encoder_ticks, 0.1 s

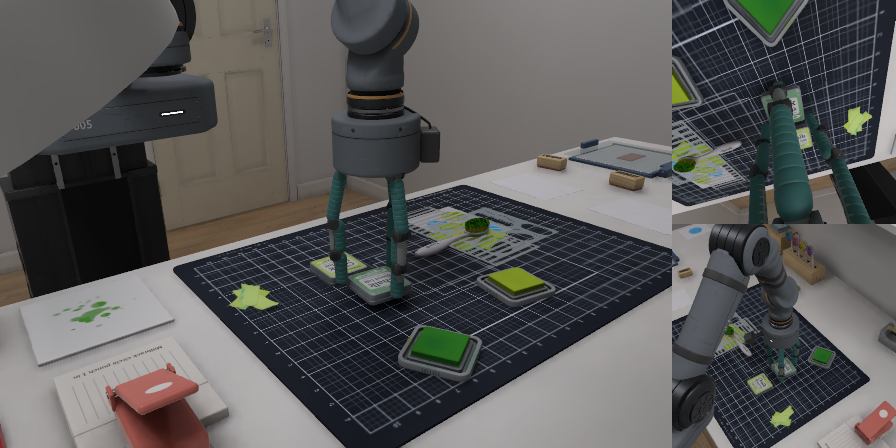R joints -28 4 43 113 -7 27 -7, 518 218 36, 1 0 -100, 40 -92 0, 72. Torso joints 768. Camera 999 -172 352, -77 52 -37, 57 82 -3
1725,2097,2539,3334,1973,2356,1970,72,768

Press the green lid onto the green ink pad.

1756,2076,2521,3269,1946,2456,1868,58,768
